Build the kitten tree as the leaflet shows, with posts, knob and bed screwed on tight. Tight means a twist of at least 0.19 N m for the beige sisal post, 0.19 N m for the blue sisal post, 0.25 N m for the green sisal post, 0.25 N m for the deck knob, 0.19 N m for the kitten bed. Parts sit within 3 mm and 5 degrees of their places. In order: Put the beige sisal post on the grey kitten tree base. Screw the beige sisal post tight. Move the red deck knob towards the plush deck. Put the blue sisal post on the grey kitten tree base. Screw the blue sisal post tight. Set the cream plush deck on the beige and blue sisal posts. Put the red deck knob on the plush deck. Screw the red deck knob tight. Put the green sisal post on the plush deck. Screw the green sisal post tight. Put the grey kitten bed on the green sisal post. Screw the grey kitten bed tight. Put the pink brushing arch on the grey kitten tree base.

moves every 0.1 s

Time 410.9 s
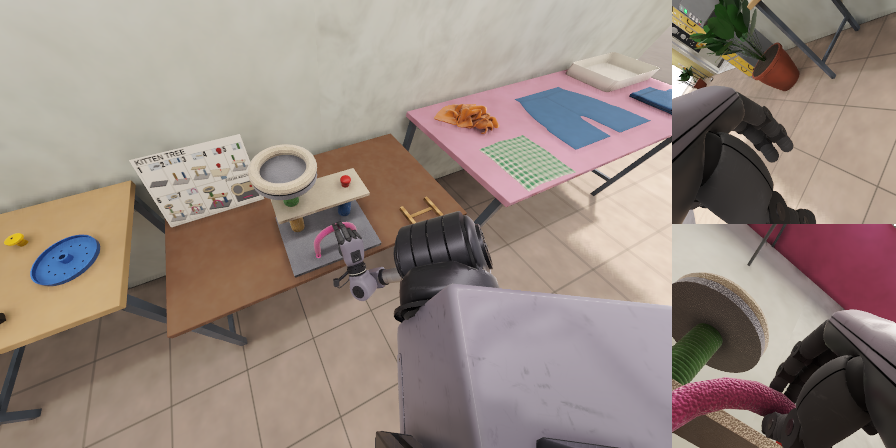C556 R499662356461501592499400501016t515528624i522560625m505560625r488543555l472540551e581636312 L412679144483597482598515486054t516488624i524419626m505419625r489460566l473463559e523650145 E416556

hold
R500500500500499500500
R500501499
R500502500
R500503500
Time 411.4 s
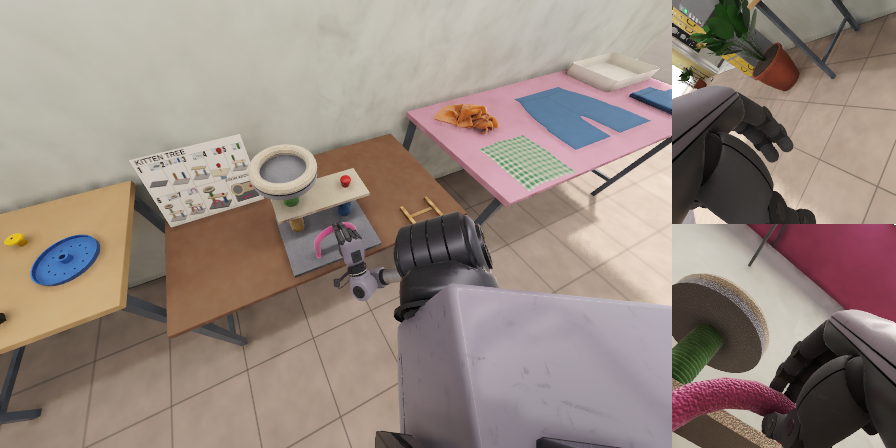C556 R499662356460501592499400501016t515528624i522560625m505560625r488543555l472540551e581636312 L412679144483597482598515486054t516488624i524419626m505419625r489460566l473463559e523649145 E416556

R500504500
R500504500
hold
hold
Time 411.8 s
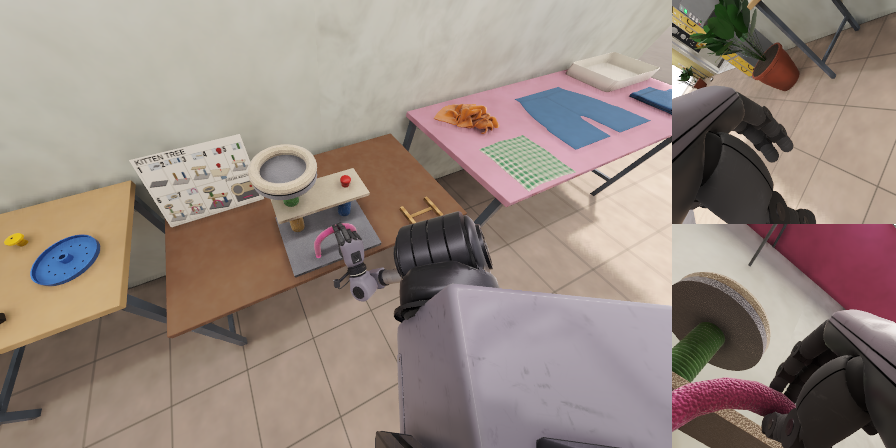C556 R499663356460501592499400501016t515528624i522560625m505560625r488543555l472540551e580637311 L412679144483597482598515486054t516488624i524419626m505419625r489460566l473463559e523649145 E416556

hold
R500502500
R500505500
R499507500
R499506500
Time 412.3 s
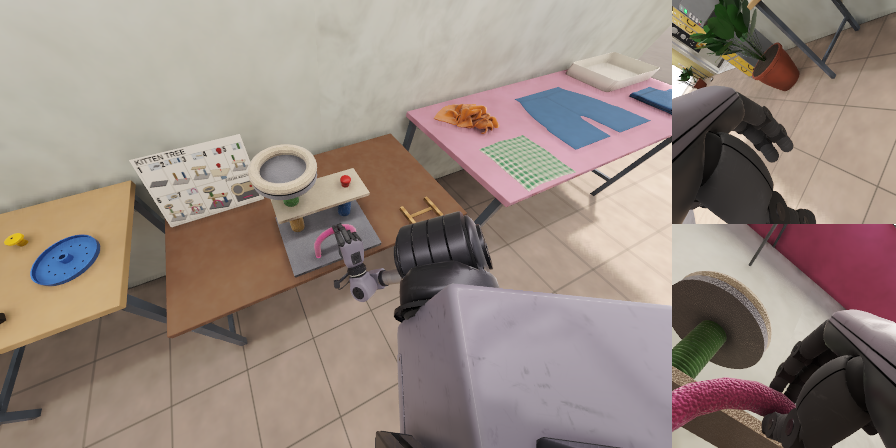C556 R499665356460501592499400500016t515528624i522560625m505560625r488543555l472540551e579638311 L412679144483597482598515486054t516488624i524419626m505419625r489460566l473463559e523649145 E416556

R500503500
hold
R500501500500500500500
hold
Rt505528490i499485495m500485493
Rt502510498i500495499m500495498
Rt500499500i500500499m500500499
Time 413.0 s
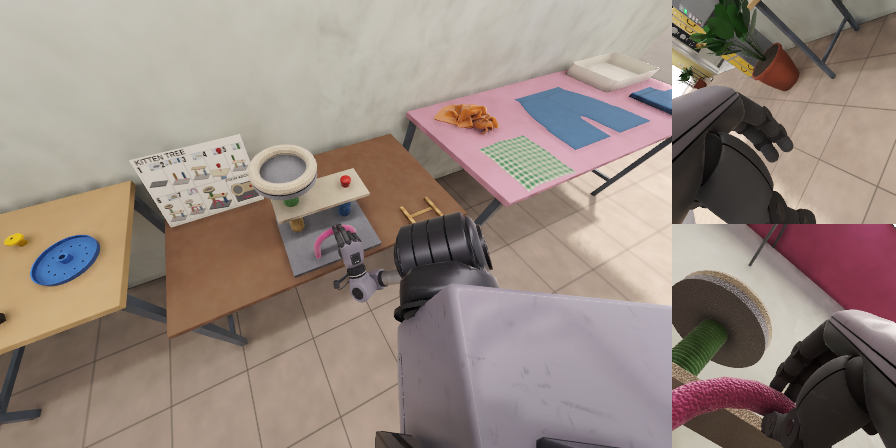C556 R499666356460501592499400500017t515529624i522561625m505560625r488543555l472540551e578638310 L412679144483597482598515486054t516488624i524419626m505419625r489460566l473463559e523650145 E416556

Ri500500499m500500499
Rt500499500i500500499m500500499
Ri500501500m500501500
Rt500498499i500502500m500502500
Rt500495500i501506500m500508500r500499503l500499502
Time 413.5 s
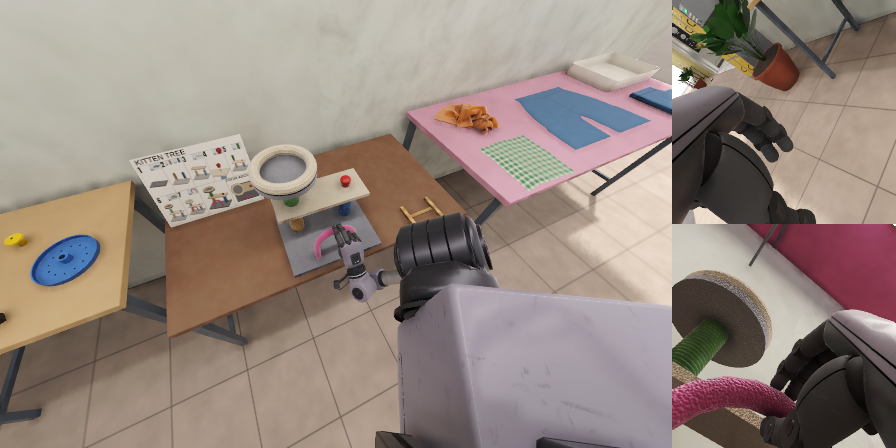C556 R499666356460501592499400500023t515526624i522564625m505564625r488543555l472540551e578638311 L412679144483597482598515486054t516488624i524419626m505419625r489460566l473463559e523649145 E416556

Rt500493500i501509500m500511500r500497506l500499504
Rt500493501i501510501m500510500r500497506l500499504
Ri501506500r500499506l500499505
Rt500498500r500500505l500499504
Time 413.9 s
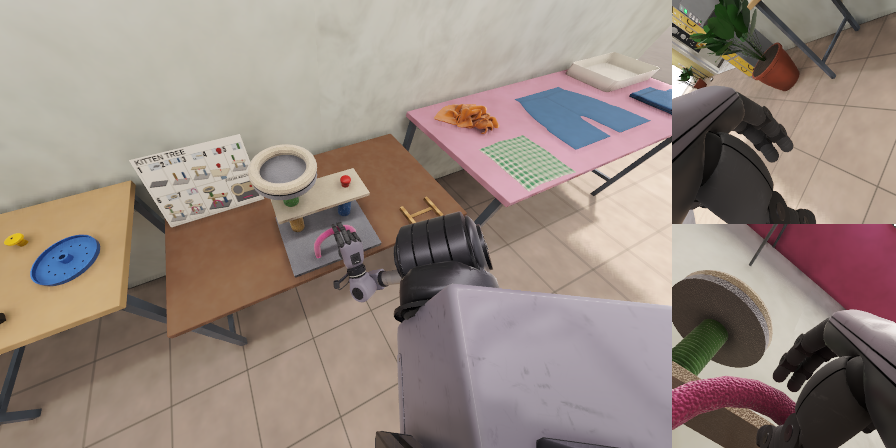C556 R499666356460501592499400500041t515518624i523575626m505575625r489540562l473539556e578638311 L412679144483597482598515486054t516488624i524419626m505419625r489460566l473463559e523649145 E416556

Rl500499503
Rl500499502
hold
hold
R506500487
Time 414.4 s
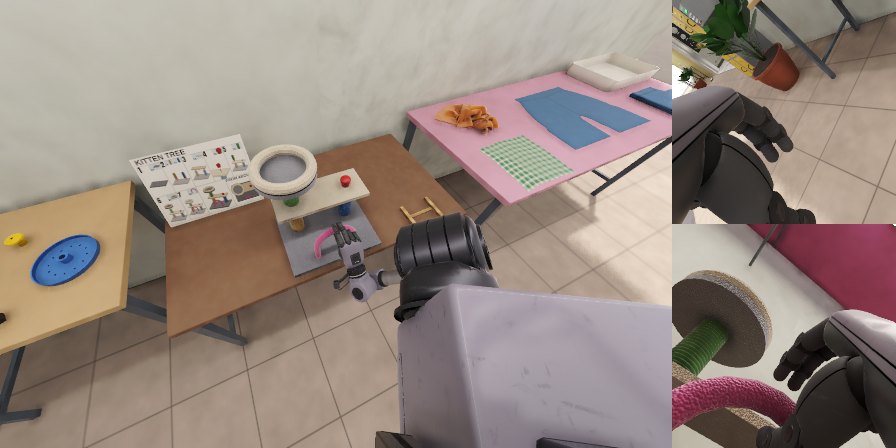C556 R499666356460501592499400500042t515518624i523575625m505576625r489540566l473538559e578638310 L412679144483597482598515486054t516488624i524419626m505419625r489460566l473463559e523649145 E416556

R511499474
R516496465
R517491463
R515487465
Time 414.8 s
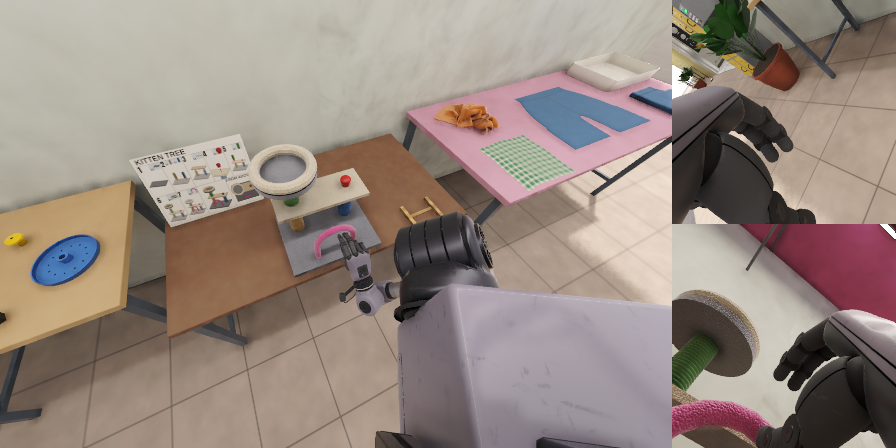C556 R505664343460501592499400501042t515518624i523575625m505576625r489540566l473538559e585637301 L412679144483597482598515486054t516488624i524419626m505419625r489460566l473463559e523649145 E416556

R513486470
R510488476
R508490482
R504494490
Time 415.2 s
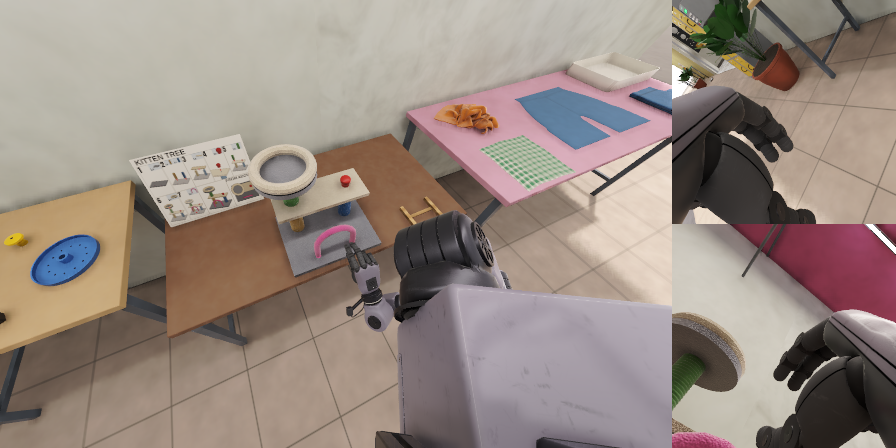C556 R509659332460501592499400501042t515518624i523575625m505576625r489540566l473538559e591633293 L412679144483597482598515486054t516488624i524419626m505419625r489460566l473463559e523649145 E416556

hold
hold
hold
hold
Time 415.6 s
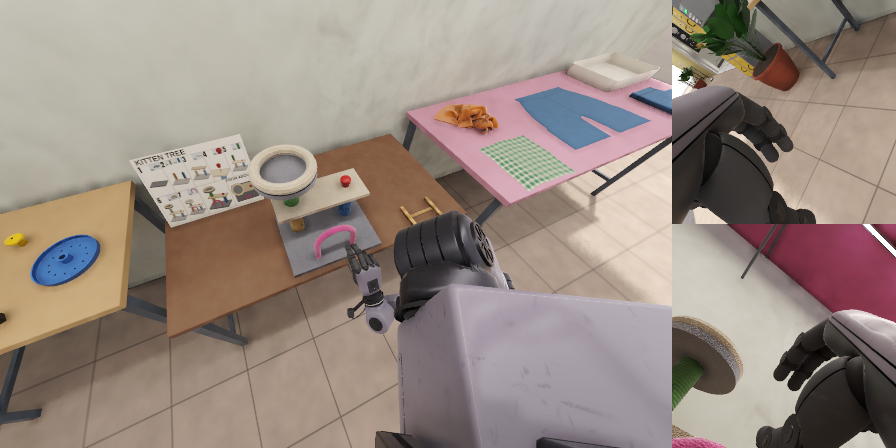C556 R510658331460501592499400500042t515518624i523575625m505576625r489540566l473538559e591633292 L412679144483597482598515486054t516488624i524419626m505419625r489460566l473463559e523650145 E416556

hold
hold
hold
hold
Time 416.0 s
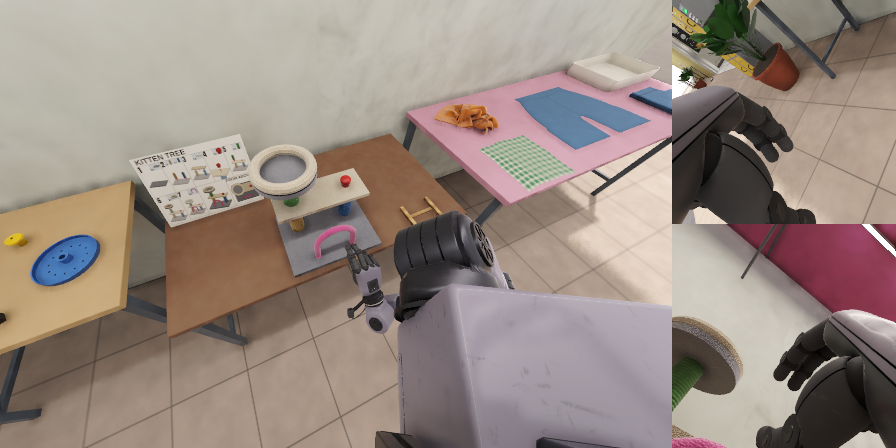C556 R510658331460501592499400500042t515518624i523575625m505576625r489540566l473538559e591633292 L412679144483597482598515486054t516488624i524419626m505419625r489460566l473463559e523650145 E416556

hold
hold
hold
hold
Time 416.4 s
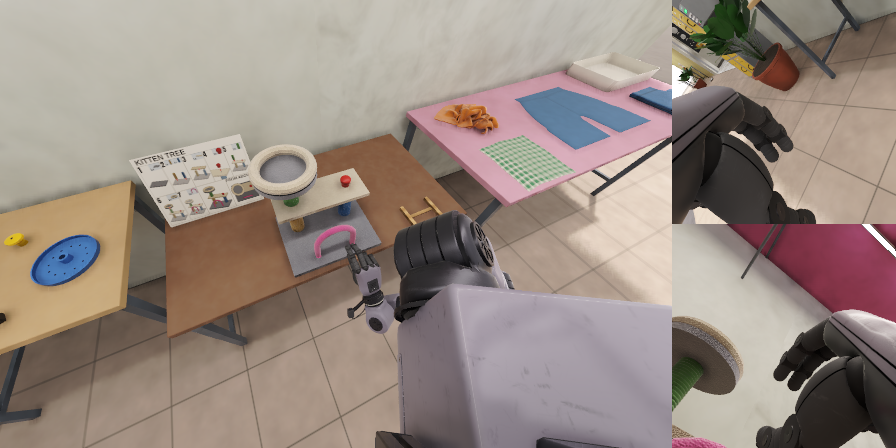C556 R510658331460501592499400500042t515518624i523575625m505576625r489540566l473538559e591633292 L412679144483597482598515486054t516488624i524419626m505419625r489460566l473463559e523649145 E416556

done
